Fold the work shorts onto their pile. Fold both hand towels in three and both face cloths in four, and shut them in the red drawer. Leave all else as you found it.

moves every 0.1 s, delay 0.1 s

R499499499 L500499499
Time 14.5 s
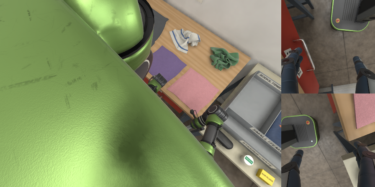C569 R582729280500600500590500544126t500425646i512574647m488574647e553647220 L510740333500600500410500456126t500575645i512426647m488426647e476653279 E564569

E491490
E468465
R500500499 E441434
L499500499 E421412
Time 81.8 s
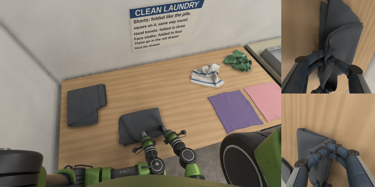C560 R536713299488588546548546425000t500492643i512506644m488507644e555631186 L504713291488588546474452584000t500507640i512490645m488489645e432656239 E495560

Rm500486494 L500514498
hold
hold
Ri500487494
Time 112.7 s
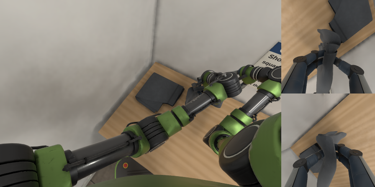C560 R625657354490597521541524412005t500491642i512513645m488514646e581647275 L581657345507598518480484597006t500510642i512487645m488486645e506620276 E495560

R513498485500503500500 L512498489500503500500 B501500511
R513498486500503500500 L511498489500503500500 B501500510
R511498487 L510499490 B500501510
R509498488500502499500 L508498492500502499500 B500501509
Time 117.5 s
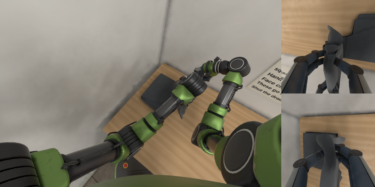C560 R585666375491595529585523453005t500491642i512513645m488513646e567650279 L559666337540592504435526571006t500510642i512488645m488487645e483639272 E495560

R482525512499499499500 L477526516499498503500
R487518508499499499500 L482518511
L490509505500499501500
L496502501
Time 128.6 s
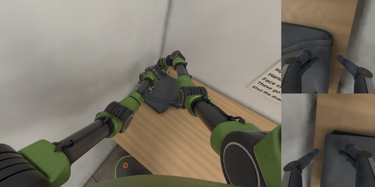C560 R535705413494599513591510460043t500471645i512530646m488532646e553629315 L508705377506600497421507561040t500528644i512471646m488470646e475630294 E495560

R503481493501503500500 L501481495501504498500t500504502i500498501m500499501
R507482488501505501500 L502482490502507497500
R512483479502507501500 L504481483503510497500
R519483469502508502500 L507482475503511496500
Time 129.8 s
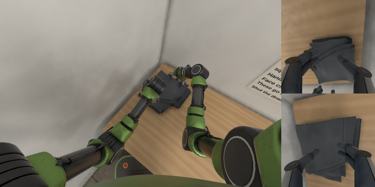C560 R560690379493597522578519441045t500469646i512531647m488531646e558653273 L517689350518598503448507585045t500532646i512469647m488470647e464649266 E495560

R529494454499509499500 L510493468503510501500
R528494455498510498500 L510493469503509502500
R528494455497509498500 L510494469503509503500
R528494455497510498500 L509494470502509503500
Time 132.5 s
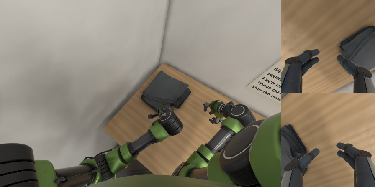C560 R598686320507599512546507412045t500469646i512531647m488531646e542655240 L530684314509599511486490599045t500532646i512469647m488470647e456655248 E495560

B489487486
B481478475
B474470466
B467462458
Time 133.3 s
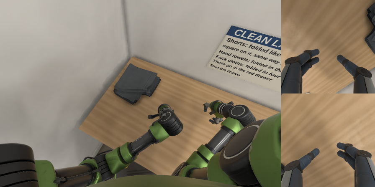C560 R598686320507599512546507412045t500469646i512531647m488531646e542655240 L530684313509599511486490599045t500532646i512469647m488470647e456655248 E495560

B458454447
B462458451
B466462456
B472468464
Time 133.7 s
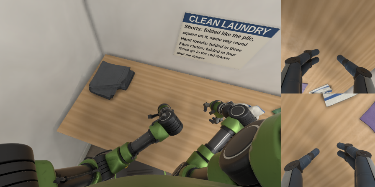C560 R597686321507599512546507412045t500469646i512531647m488531646e541655241 L529683314508599511486490599045t500532646i512469647m488470647e455655249 E495560

B479476473
B487485483
B495493492
B499494494
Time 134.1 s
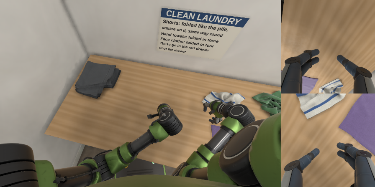C560 R597686321507599512546508412045t500469646i512531647m488531646e541655241 L529683314508599512486489598045t500532646i512469647m488470647e454655249 E495560

B500486489
B499475482
B497465474
B495456467
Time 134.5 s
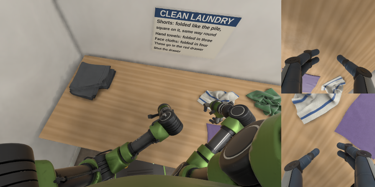C560 R599686320508599512546507412045t500469646i512531647m488531646e545655240 L531683313509599511486490599045t500532646i512469647m488470647e459655247 E495560

B495449461
B495444458
B494442456
B494441455
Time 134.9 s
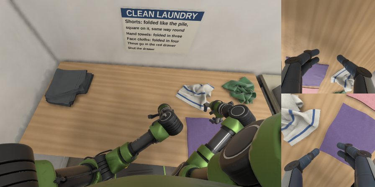C560 R598686320507599512546507412045t500469646i512531647m488531646e542655240 L530684314509599511486490599045t500532646i512469647m488470647e456655248 E495560

B494442455
B494445457
B494449461
B496455466
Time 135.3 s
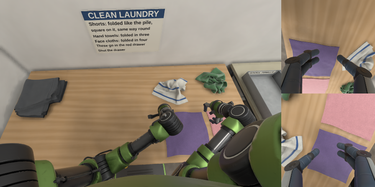C560 R597686320507599512546507412045t500469646i512531647m488531646e541655240 L530684313508599511486490599045t500532646i512469647m488470647e455655248 E495560

B497464472
B498474479
B499484487
hold
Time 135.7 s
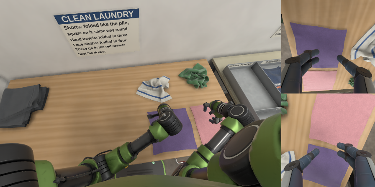C560 R597686320507599512546507412045t500469646i512531647m488531646e540655240 L529684314508599511486490599045t500532646i512469647m488470647e454655248 E495560

hold
hold
hold
hold
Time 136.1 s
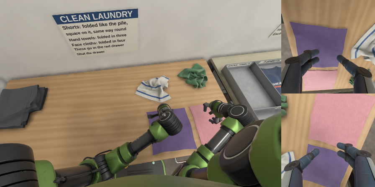C560 R598686320507599512546507412045t500469646i512531647m488531646e543655240 L530683314509599511486490599045t500532646i512469647m488470647e457655248 E495560

hold
hold
hold
hold
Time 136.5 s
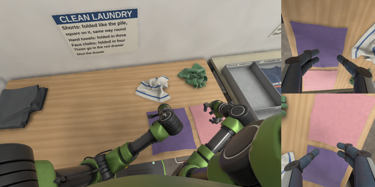C560 R598686320507599512546507412045t500469646i512531647m488531646e542655240 L530684314508599511486490599045t500532646i512469647m488470647e456655248 E495560

R485499511500499501500m500499500 L490500515500501501500i500501500
R472501522499498502500 L482501532500502502500
R462503532499497502500 L476503545499503503500
R459505534499497502500 L474506549499503504500
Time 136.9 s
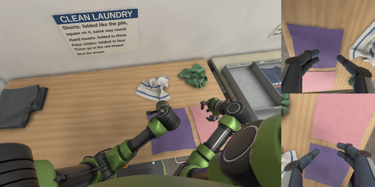C560 R591687326506599511548507412045t500469646i512531647m488530646e544655240 L526684322507599511488490599045t500532646i512470647m488470647e457654251 E495560

R459506535499497502500 L474508549500503504500
R460507534500497503500 L474509548500503504500
R461508534500497503500 L475510546500502503500
R462509534500497503500 L475511545500502503500
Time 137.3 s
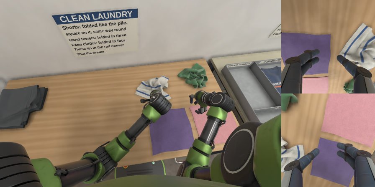C560 R578689338503599510551507414044t500469646i512531647m488530646e548656242 L517687338503600509492491599045t500532646i512470647m488470647e458653256 E495560

R463510534499497503500 L476512545500503503500
R464511534499497503500 L476514545500503503500
R465513533499497502500 L477515545499503502500
R466515533498498501500 L478517544498504501500
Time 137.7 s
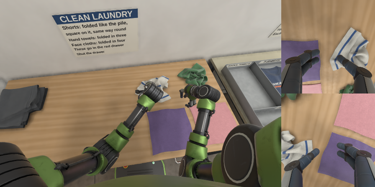C560 R566693350500600508553507416044t500469646i512531647m488530646e552656249 L510692354499600508496492600045t500532646i512470647m488470647e460651263 E495560

R467518533498499500500 L478520543497504500500
R468521533497499500500 L479523542497504500500
R469525533497499500500 L479527541497504500500
R470527533497499500500 L479529541497505500500
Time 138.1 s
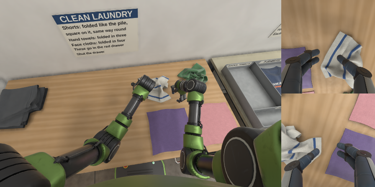C560 R555700361500600504554503416044t500469646i512531647m488530646e553656259 L503700368499600503500497600045t500532646i512470647m488470647e461648273 E495560

R471530532497499500500 L480532540497505499500
R473529530497499499500 L481531538498504499500
R481521521 L487522526499503499500
R489510510500500500500 L493511513
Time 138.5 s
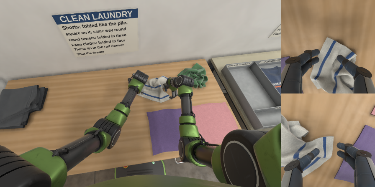C560 R547710371501600500555499417044t500469646i512531647m488530646e553654270 L497710381500600500505500600045t500532646i512470647m488470647e462642284 E495560

L497503503
hold
hold
hold
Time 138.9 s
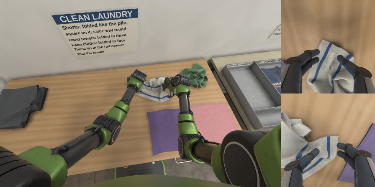C560 R546711372500600500555500417044t500469646i512531647m488530646e552654270 L496711382500600500506500600045t500532646i512470647m488470647e462641286 E495560

R500500500
hold
R501500500 L500500500
R501500500
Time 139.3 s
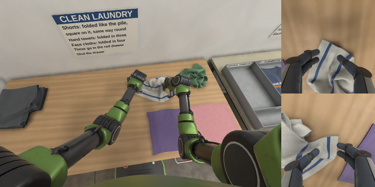C560 R546711372500600500555500417044t500469646i512531647m488530646e553654270 L496711382500600500506500600045t500532646i512470647m488470647e462641285 E495560

hold
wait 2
R499500499 L499500499
R499503499 L499502499
R499505499 L499504499
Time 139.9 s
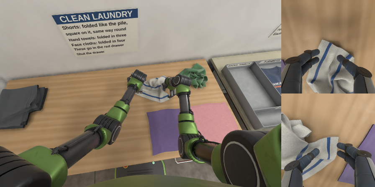C560 R546711372500600500555500417044t500469646i512531647m488530646e553654271 L496712382500600500506500600045t500532646i512470647m488470647e462641286 E495560

R499506498 L499506499
R499506499 L499506499
R499506499 L498507499
R499506499 L498506499
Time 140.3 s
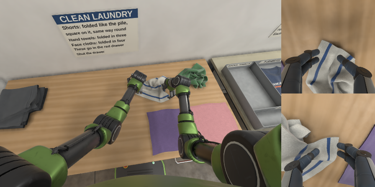C560 R546714372500600500555500417044t500469646i512531647m488530646e553654271 L496714382500600500506500600045t500532646i512470647m488470647e462641286 E495560

R499506499 L498506498
R499506498 L499506498
R499507498 L499507499
R499507499 L499507499
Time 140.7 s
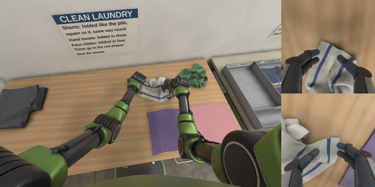C560 R546716372500600500555500417044t500469646i512531647m488530646e553654271 L496716382500600500506500600045t500532646i512470647m488470647e462641286 E495560

R499507499499500500500 L498506499
R499506499 L499506499
R499505499 L499505499500500500500
R499505499 L499505499
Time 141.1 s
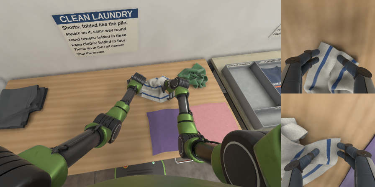C560 R546719372500600499555500417044t500469646i512531647m488530646e553653271 L496719382500600500506500600045t500532646i512470647m488470647e462640287 E495560

R500504499 L499504499
R500504499 L500504499
R500504499 L500504499
R500504499 L500505499
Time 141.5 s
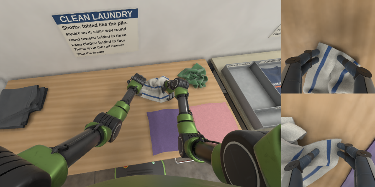C560 R546720372500600499555499417044t500469646i512531647m488530646e553653272 L496720382500600500506500600045t500532646i512470647m488470647e463640288 E495560

R499505499 L499504499
R499505499 L499504499
R499505499i500499500 L499505499
R500499499 L499499499t500499500
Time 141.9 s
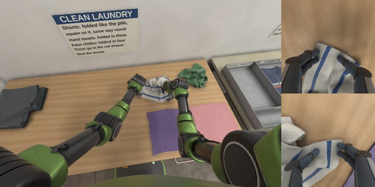C560 R546722372500600500555500417044t500469645i512531647m488530646e553653272 L496722382500600500506500600045t500532646i512470647m488470647e463639289 E495560

hold
Rm500500501 Lm500501500
Li500499500
Lt500500499
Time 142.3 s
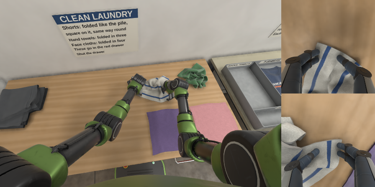C560 R546722372500600499555500417044t500469646i512530647m488530647e553653272 L496721382500600500506500600044t500531646i512470647m488470647e463639289 E495560

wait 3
R499501499 Lt500500501
L499501499
R499502499 L499502499
hold
Rm500500499
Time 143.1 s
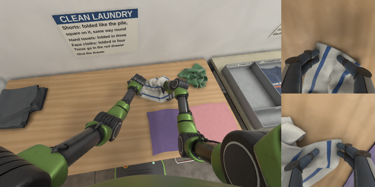C560 R546722372500600499555500417044t500469646i512530647m488530647e553653272 L496722382500600500506500600044t500531646i512470646m488470646e463639289 E495560

hold
Rt500501500 L499502499m500499500
Ri500499500 Lt500499499i500501500m500501500
R499502498t500504499i500497500m500498500 Lt500496499i500502500m500502500
Rt500512497i500491498m500492499 Lt500490498i500507499m500507499
Rt500519494i500485496m500486497 L499502499t500485496i500512498m500512498
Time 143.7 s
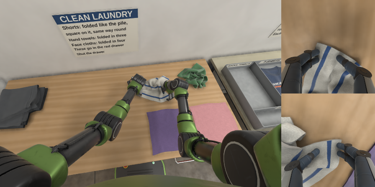C560 R546722372500600500555500417037t500473644i512527646m488528646e553653272 L496722383500600500506500600038t500527645i512472646m488472646e463639289 E495560

R500502499t500517495i500486497m500486497 Lt500485495i500513497m500513497
Rt500513496i500488497m500488497 Lt500486496i500513497m500513497
R500501500t500504500i500495500m500494500 L500501499t500494499i500506499m500507499
Rt500499502i500499501m500499501 L500501499t500500502i500501501m500502501
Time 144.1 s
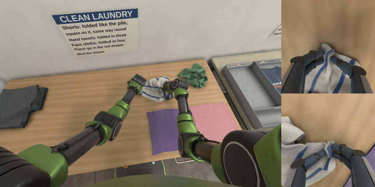C560 R546723372500600499555499417007t500490640i512513643m488514643e553653272 L496722382500600500506500600008t500510640i512486643m488486643e463639289 E495560

R499501499t500496503i500501502m500501502 Lt500504503i500499502m500499502
Rt500496503i500502502m500502502 Lt500504503i500498502m500498502
Rt500496503 L499502499
R499503499t500496502 L499503499t500503502
Ri500502502 Lm500497502
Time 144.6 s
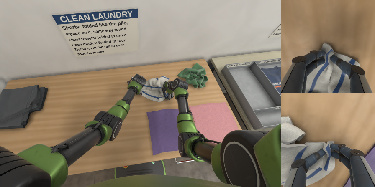C560 R546722373500600500555500417011t500486643i512514645m488515645e553653273 L496722383500600500506500600012t500514643i512485645m488486644e463639290 E495560

Rt500496502i500503502m500503502 Lt500504502i500497502
Rt500494502i500505502m500505502 Lt500506502i500495502m500495502
R500503499t500492502i500508502m500507502 L500503498t500508502i500493502m500493502
R500503498t500492501i500508501m500507501 Lt500508501i500493501m500492501
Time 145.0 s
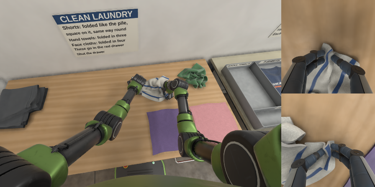C560 R546722373500600500555500417016t500483644i512516645m488516645e553653273 L496722383500600500506500600017t500517645i512483646m488484645e463639290 E495560

R500503498t500492501i500509501m500508501 Lt500508501i500493501m500492502
Rt500493501i500508501m500507501 L499503497t500507501i500494501m500492502
Rt500493502i500507502m500506502 Lt500506501i500494501m500493502
Rt500495502 Lt500504501i500496501m500495501
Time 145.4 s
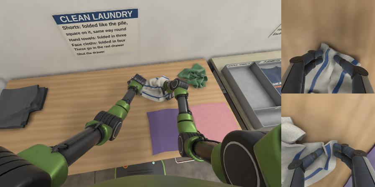C560 R546722373500600500555500417028t500477645i512522646m488522646e553653273 L496722383500600500506500600028t500524645i512478646m488479646e463639290 E495560

R500503498t500502500i500499500m500499500 L499502498t500497499i500501500m500501500
R500503498t500513495i500490497m500490497 Lt500487496i500509498m500509498
Rt500522491i500483494m500483494 L499503498t500479492i500516495m500515495
Rt500520492i500484495m500484495 Lt500479491i500517494m500517494
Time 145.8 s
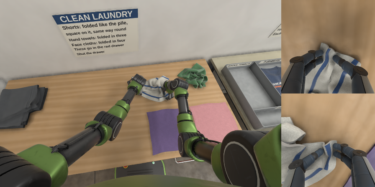C560 R546722372500600499555500417009t500488641i512514643m488514644e553653273 L496722382500600500506500600010t500513641i512486644m488486644e463639289 E495560

Rt500514494i500487496m500487496 Lt500485494i500514496m500513496
Rt500510497i500491498m500490498 Lt500491497i500509498m500509498
R499501498t500508497i500493498m500492498 L499501499t500494499i500506499m500506499
R499502499t500506499i500495499m500494499 L499502499t500497500i500503500m500504500
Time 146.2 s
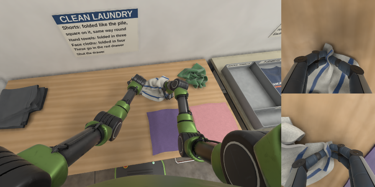C560 R546722372500600499555500417004t500490641i512511644m488511644e553653272 L496722382500600500506500600002t500509641i512490644m488490643e463639289 E495560

Rt500503500i500497500m500497500 Lt500499501i500501500m500502501
R499503499t500500501i500499501m500499500 Lt500501502i500500501m500500501
Rt500499502i500500501m500499501 Lt500502502i500499501
Rt500498502i500501501m500500501 Lt500503502m500499501
R499503498t500502500i500498500m500498500 Li500499501
Lt500504502i500497502m500496502
Rt500509497i500493498m500492498 Lt500500502i500501502m500501502
R499503498t500517492i500487495m500486495
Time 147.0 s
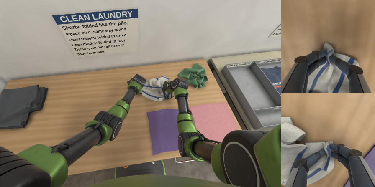C560 R546722373500600500555500417006t500489643i512512645m488512645e553653273 L496722383500600500506500600006t500511644i512489645m488489645e463639290 E495560

Rt500519490i500484493m500484493 L499503498t500498501i500503501m500502501
Rt500519490m500484493 Lt500497501i500505501m500504501
R500502499 L499503498t500496500i500505500
Lt500501500i500501499m500505500
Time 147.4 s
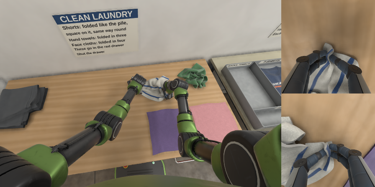C560 R546722373500600500555500417003t500490643i512510644m488511645e553653273 L496722383500600500506500600004t500511646i512490647m488490647e463639290 E495560

R500503499 Lt500493497i500507497m500506497
L499503498t500483492i500514494m500513494
L499502499t500475486i500521490m500519490
Lt500475486i500521490m500520490
R499502499
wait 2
